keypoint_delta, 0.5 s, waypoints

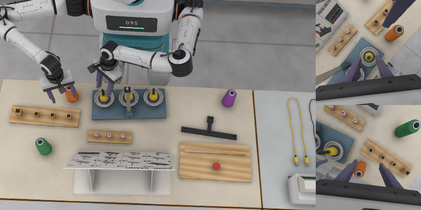R -357 1537 737, 1 100 -4, -94 -1 -33, 80. L -185 1548 782, -17 97 -19, -74 0 67, 52. Base. Camera 1677, 3 91 42, 100 -4 0

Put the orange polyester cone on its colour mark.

R513490554497499515499501509 L548438507511504485537504527 B500500500
